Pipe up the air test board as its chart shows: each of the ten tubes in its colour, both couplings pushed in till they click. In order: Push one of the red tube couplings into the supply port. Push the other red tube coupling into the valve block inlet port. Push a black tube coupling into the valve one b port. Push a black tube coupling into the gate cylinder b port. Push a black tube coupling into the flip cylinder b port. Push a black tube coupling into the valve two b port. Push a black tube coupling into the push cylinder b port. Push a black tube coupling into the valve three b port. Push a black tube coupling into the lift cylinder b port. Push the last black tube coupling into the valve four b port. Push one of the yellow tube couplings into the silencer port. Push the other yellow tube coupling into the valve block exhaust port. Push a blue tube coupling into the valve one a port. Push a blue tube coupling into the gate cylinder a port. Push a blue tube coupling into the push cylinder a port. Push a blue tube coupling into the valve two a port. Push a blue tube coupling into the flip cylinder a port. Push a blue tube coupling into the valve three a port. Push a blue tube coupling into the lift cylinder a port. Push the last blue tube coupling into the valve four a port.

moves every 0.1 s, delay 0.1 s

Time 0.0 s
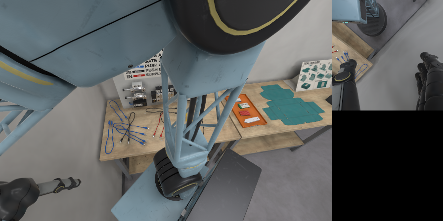C550 R411621257500600500437500422152t500408676i530590678m500590678r470590678e509499288 E449550

hold
Ri500503499r500503499
Ri500513494r500513494
Ri500520490r500520490
Ri500528482r500528482
Ri500522485
Ri500515489
Ri500507494r500522485
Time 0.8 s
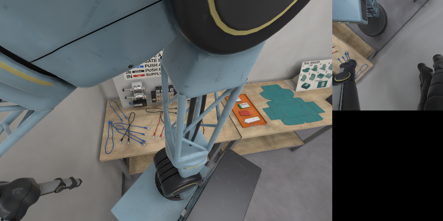C550 R411621257501600500437500422152t500407676i530620661m500590678r470602673e508499288 E449550

Rr500525483
Ri500501499r500527480
Rr500529478 B499500497
Ri500503497r500530475 B498500488
Ri500504496r500532472 B496500477
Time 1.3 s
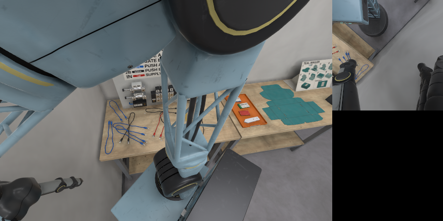C550 R412621257501600500438501422152t500407676i530622660m500590678r470605672e508499287 E449550

Rr500530473 B493500465
R491497502i500503497r500529473 B491500454
Rr500528472 B490501445
R490499502r500526472 B488501438
R490499502i500503497 B487501433
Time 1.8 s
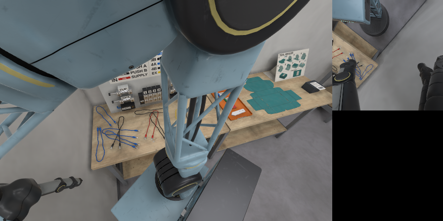C550 R412621257501600501442501418152t500407676i530620661m500590678r470621661e509499288 E449550

Rr500522474 B486501430
Ri500503497r500519475 B485501428
Ri500503497r500515480 B485501428
Ri500503497r500506492 B486501430
Ri500506494r500495506 B487501435
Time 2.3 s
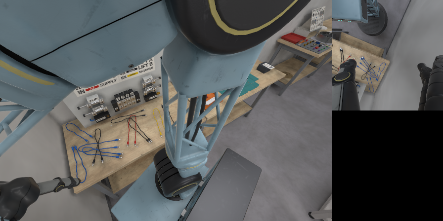C550 R411621257500600500438500422152t500407676i530618663m500590678r470637644e510499288 E449550

Rr500491510 B488501441
Rr500490511 B490501449
Rr500492508 B491501458
B493500468
B496500480
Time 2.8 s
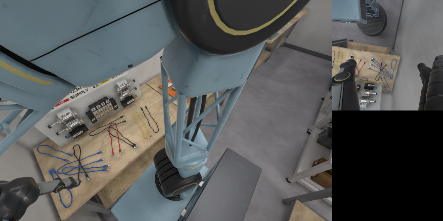C550 R411621257500600499437499422152t500407676i530619662m500590678r470626656e509499288 E449550

R500500499 B499500491
hold
hold
hold
hold
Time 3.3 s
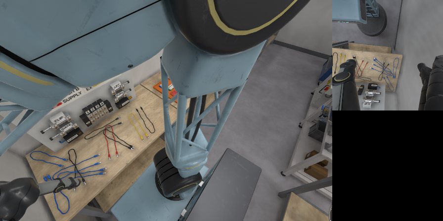C550 R411621257500600500437500422152t500407676i530619662m500590678r470625657e509499288 E449550

R500502500
R500505500e500505500
R500509500e501511500
R500513500e501515500
R500517500e500518500
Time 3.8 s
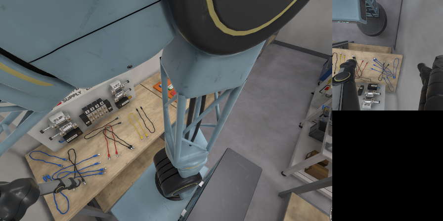C550 R410621257500600500437500422152t500407676i530619662m500590678r470625657e509500288 E449550

R500521500e500520500
R500524501e499521500
R500526501e497521499
R500523500e499521500
R500521500e500521500
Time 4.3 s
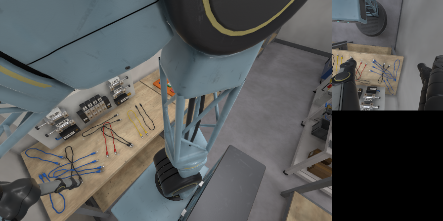C550 R410623257500600500437500422152t500407676i530619662m500590678r470625657e508500287 E449550

R501521500e500521500
R500521500e500521500
R500521500e500521500
R500520500e501521500
R500520500e501521500
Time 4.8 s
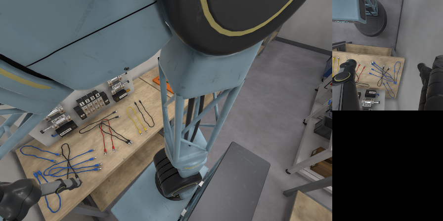C550 R411623257500600500437500422152t500407676i530619662m500590678r470625657e508500287 E449550

R500519500e501521500
R500521500e500521500
R500520500e500521500
R500521500e500521500
R500520500e500521501
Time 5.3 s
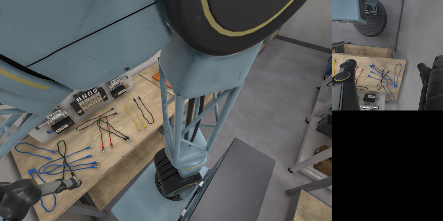C550 R410622257500600500437500422152t500407676i530619662m500590678r470625657e508500287 E449550

R500521500e500521500
R500520500e501521500
R501521501e500521500
R501521500e500520500
R500520500e500520500
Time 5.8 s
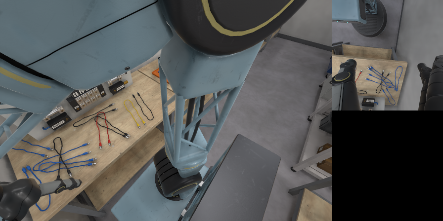C550 R411623257500600500437500422152t500407676i530619662m500590678r470625657e508500287 E449550

R500519500e500520500
R500519500e500520500
R500519500e500520500
R500520500e500520500
R500520500e500520500
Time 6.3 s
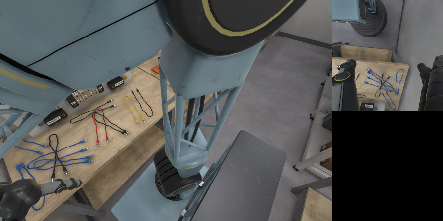C550 R411622257500600500437500422152t500407676i530619662m500590678r470625657e508500287 E449550

R500521500e500520500
R500520500e501520500
R500519501e501520500
R500517501e501520501
R500515500e503520501
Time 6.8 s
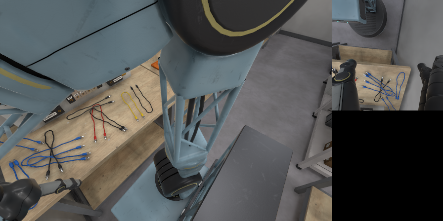C550 R410622257500600500437500422152t500407676i530619662m500590678r470625657e508500288 E449550

R500511500e503517501
R501507500e501510501
hold
hold
hold
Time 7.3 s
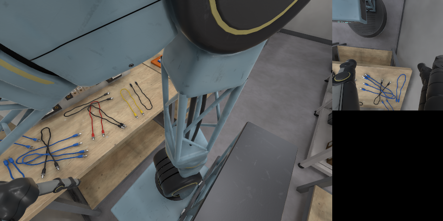C550 R411621257500600500437500422152t500407676i530619662m500590678r470625657e509499288 E449550

hold
hold
E509497
E533490
E565481
E594472
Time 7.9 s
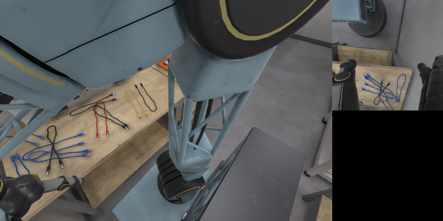C548 R414621266500600500429500430152t500407676i530619662m500590678r470625657e516499286 E456548

E608468
E601470
E574478
hold
hold
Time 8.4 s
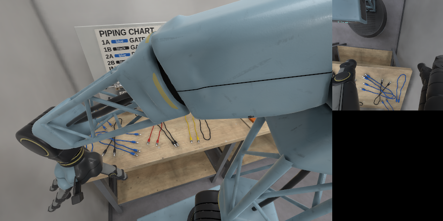C540 R441625298500600500405500470152t500407676i530619662m500590678r470625657e540503270 E483540

hold
hold
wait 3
R504499504t500503500m500497500
R507499508t500507500m500493500
R506499506t500510500m500490500
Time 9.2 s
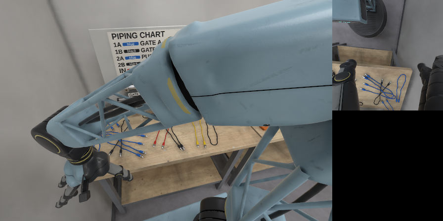C539 R443625300500600500404500472152t500409676i530619662m500588678r470625657e542503269 E484540

Rt500511500m500490500
R500500500501500500500t500510499m500490499
Rt500508499m500490499
R500500500t500507500m500489500
Rt500506500m500489500
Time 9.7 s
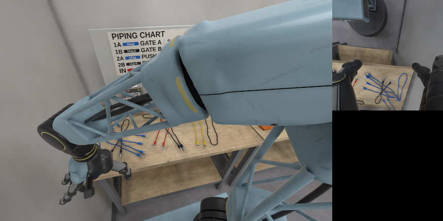C539 R444624301499600500404500472124t500424676i530619662m500572678r470625657e543503269 E484540

Rt500507500m500494500
R500500501t500507500m500495500
R501500503t500508500m500496500
R501499505t500499500
R502499507t500507501i500504497m500482500r500496504
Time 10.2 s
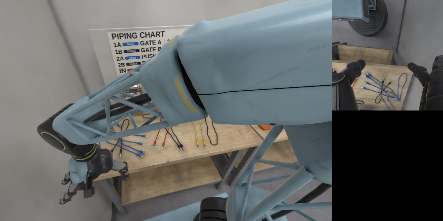C539 R444625302499600501404500472105t500433676i530619662m500562678r470625657e543503269 E484540

R502499509500501501500t500499499i500506495m500499500r500500501
R502499510t500503499
R503498512t500504499m500507500
R504498514501500501500t500503500m500504500r500501499
R504499516
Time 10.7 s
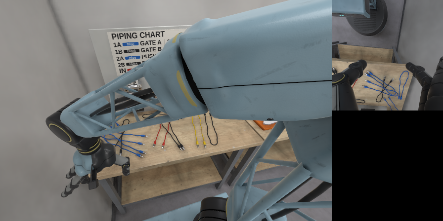C539 R445624308498600501404498473100t500436676i530624657m500559678r470624658e543503269 E484540

R505498516t500501500
R505498518501500501500e500500496
R507498520e500500495
R509498521501501501500e500500497
R508497522501501501500e501500498
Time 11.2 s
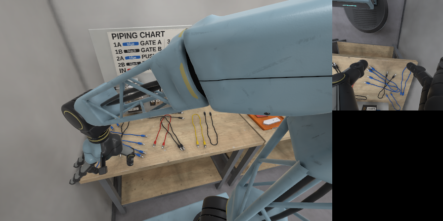C539 R449623318496600502404497473099t500437676i530624657m500560678r470623658e543503268 E484540

R509497523501501501500r500502498e501500498
R511497524502501501500e501500498
R512497525502500501500e502500498
R513497525502500501500e501500498
R515497525502501501500e501500497
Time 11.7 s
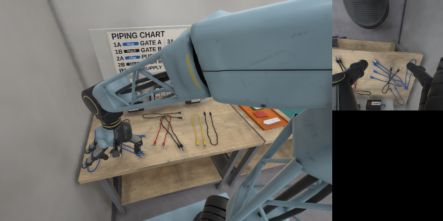C539 R454621331494600504404495473099t500437676i530624657m500560678r470623659e543503267 E484540

R516496526502501501500e501500497
R517496526502501501500e501500498
R518496526502501501500e500500498
R519496526502500501500e500500497
R520496525503500500500e500500497
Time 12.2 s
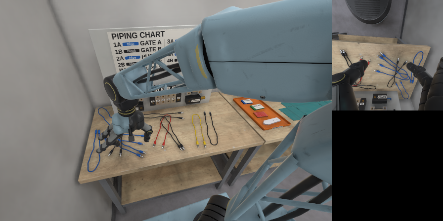C539 R463619345492599507403494475099t500437676i530624657m500560678r470623659e543503266 E484540

R521496525503501500500e500500497
R522496524503501500500e500500497
R524496523503501500500e500500497
R524496522e500500497
R525496522502501500500e499500498
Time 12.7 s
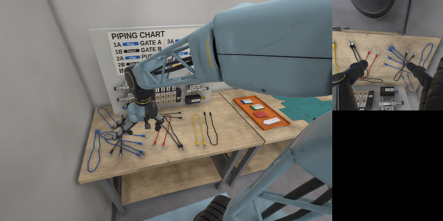C539 R475617359491599511403494475099t500437676i530624657m500560678r470623659e543503264 E484540

R525497521503501500500e499500497
R525496519503501499500e499500497
R525496518503501499500e499500498
R525497518e499500498
R526497516502501499500e499500498
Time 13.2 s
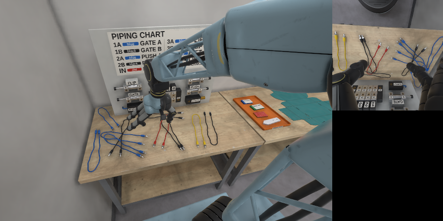C539 R489615370491598515403495477099t500437676i530624657m500560678r470623659e543503263 E484540

R525496514503501499500e499500497
R524496513e499500497
R523497512502500499500e499500498
R522497512502501499500e499500498
R521497510502501499500e499500498
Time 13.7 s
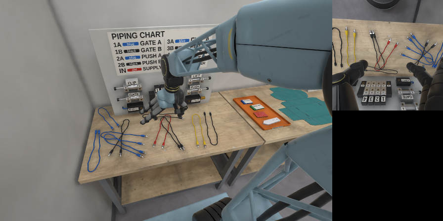C539 R502613378492598519403496477099t500437676i530624657m500560678r470623659e542503262 E484540

R520497508502501499500e499500498
R519497508502500499500e499500498
R517498507502500499500e499500499
R516498506501501499500e499500499
R514498504501501499500e499500499
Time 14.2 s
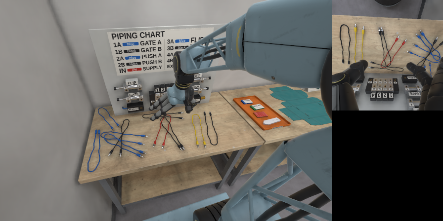C539 R513612382493597522402498478099t500437676i530624657m500560678r470623659e542503262 E484540

R512499503e499500499
R510499503501500499500
R508499503
R506499502
R504499501
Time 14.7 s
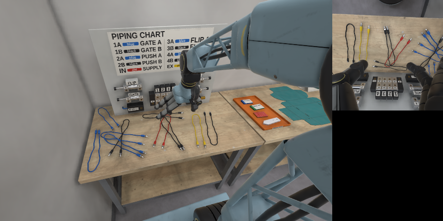C539 R518611384494597523402499478099t500437676i530624657m500560678r470623659e541503261 E484540

hold
hold
R496503503501499500500t500501500m500499500r500502498
R490507507502498500500t500505500m500496500
R480512513502496500500t500508500m500492500
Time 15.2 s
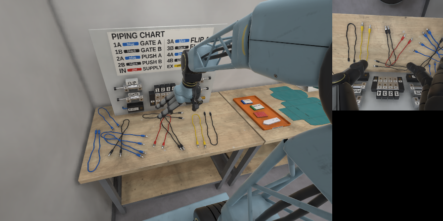C539 R518612385494597524403500478099t500437676i530624657m500560678r470622659e541503263 E484540

R472517518503494501500t500511500m500490500
R465521523504492502500t500509500m500489498
R461524525505490503500t500507500m500489493
R459525526505490503500t500506499m500488488
R459525527505491503500t500508494m500489485
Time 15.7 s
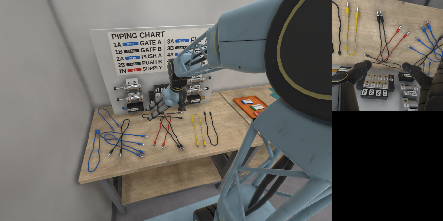C539 R500623396488595529407499464071t500449676i530624657m500544674r470622659e536503280 E484540

R459525527506491504500t500510488m500490488
R459525527506490504500t500511484m500490493
R458525527505490504500t500511487m500490498
R458525528505490505500t500508492m500494500
R459525527505490505500t500506497m500495500
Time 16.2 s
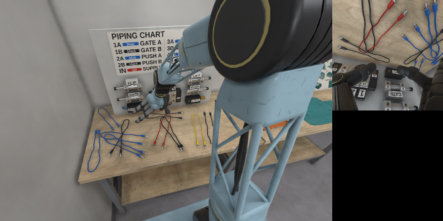C539 R477636411477592533414498448039t500465660i530624657m500528660r470622659e528508302 E484540

R460524527505491505500t500504499m500497500
R461524530504491504500t500504501
R464523532503492504500t500504501
R471523535503494504500t500505501
R478524536503496503500t500504500m500497499r500502498
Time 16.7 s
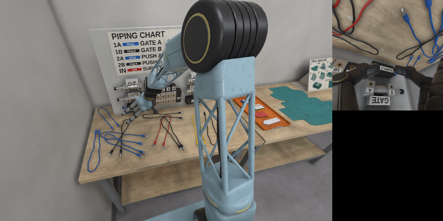C539 R456650427466588534424496435029t500471658i530624657m500524660r470622659e522518327 E484540

R485526534t500501500m500499500r500503497
R491525529m500498499
R496520519t500501500m500501500r500504496
R499513511501500501500r500505496
R500506504
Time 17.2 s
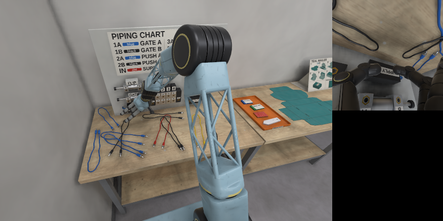C539 R450662442464587534426495433025t500473658i530624657m500523660r470621660e520528342 E484540

Rr500503497
R500500500
hold
hold
hold
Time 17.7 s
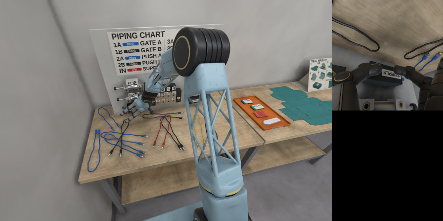C539 R450663442463586535426495433025t500474658i530624657m500523660r470625657e520529343 E484540

R503504501500501500500t500503500m500497500
R506510503499503501500t500504498i500499501m500494498r500498502
R510519504499505502500t500501500i500500499m500499500r500500501
R512526506499506502500t500501499m500497499
R511528507499506501500t500506497i500498502m500491496r500496503
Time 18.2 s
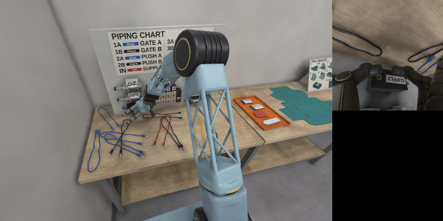C539 R454671444464586536422493438020t500477657i530622660m500520659r470625657e521532347 E484540

R507526508499505501500t500499500i500503497m500500501r500499500
R502521507t500500501i500503497r500503498
R499517506i500505496r500503497
R498511504m500503501r500505496
R498507502
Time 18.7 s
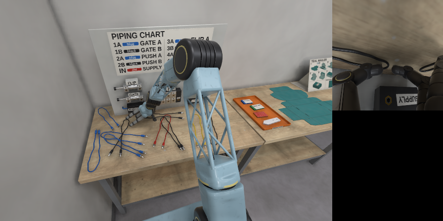C539 R455682448465586536419492442018t500477658i530623659m500520660r470623659e521538354 E484540

R499504502i500502498r500502498
R499503502t500503500m500498500
R499503501t500505500m500495500
R499503500t500504501
Rt500503501m500495500
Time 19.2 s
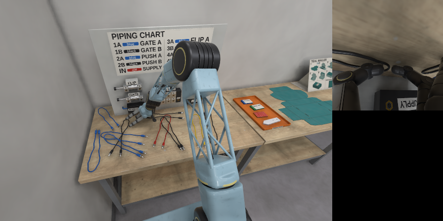C539 R455683449465586537419492442012t500481657i530625657m500517660r470624657e520539355 E484540

R499504499t500502501m500495500
Rt500502501m500495500
Rt500503501m500495500
Rt500503501m500495500
Rt500503501m500495500
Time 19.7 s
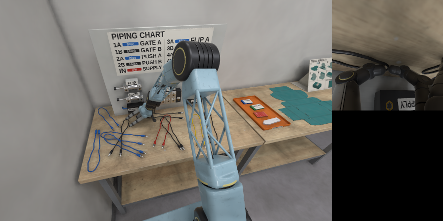C539 R455683449465586537419492442002t500484657i530625656m500510660r470624657e520539355 E484540

Rt500503501m500495500
Rt500503501m500495500
Rt500504501m500494500
Rt500499501m500498499
R499503498t500506497i500496503m500489493r500497503
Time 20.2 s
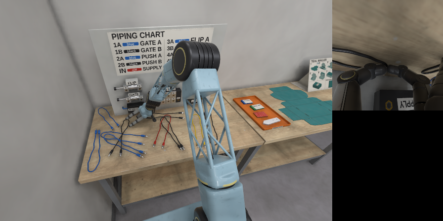C539 R454683449465586537419492442000t500486658i530625656m500508662r470624657e520539355 E484540

R500499496499500500500t500512492i500493506m500479485r500494505
R501493492t500517489i500493506m500472478r500493506
R502484487498500499500t500517489i500492506r500492506
R504476482496500498500t500515491i500492506m500476482r500492506e490480475
R505469476495500497500t500512493i500492506m500480487r500492506e488475467
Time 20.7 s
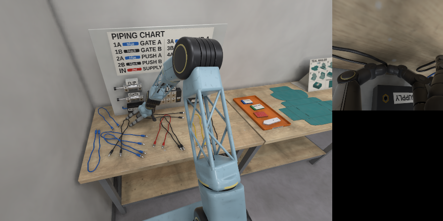C539 R456677443466588534419491442000t500487658i530615665m500507661r470615664e519534349 E484540

R506464472494500496500t500513492i500492505m500479485r500492505e490473463
R507465473494500495500t500515491i500492505m500476483r500492505
R505470476495499496500t500516489i500492505m500474480r500492505
R503479483496500497500t500518488i500492505m500471477r500492505
R503486490497500498500i500492505r500492505
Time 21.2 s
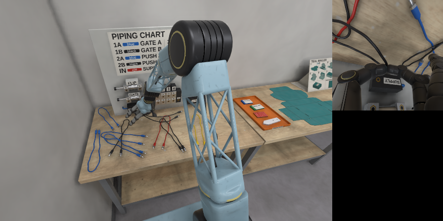C539 R458660430471592526419491442000t500487658i530604672m500507662r470604672e517522332 E484540

R501494495i500494503r500493503
R501498499499500499500t500516490i500496502m500475481r500495502
Rt500513492i500495502m500479486r500495502
R499500500t500509495i500495502m500484490r500494503
Ri500497501r500496502
